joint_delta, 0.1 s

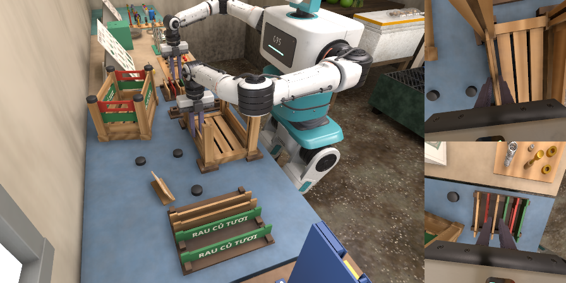R joints 113 76 -120 98 -86 82 -71, 424 -454 90, 0 0 -100, -100 -2 0, 20. L joints 88 10 -98 87 88 -82 -11, 442 -10 52, 0 0 -100, -100 -2 0, 20. Torso joints 341. Base. Camera 632 771 667, -24 -73 -64, -95 31 -1

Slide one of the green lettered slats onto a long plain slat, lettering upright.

L516504515506514482500500 B500500500
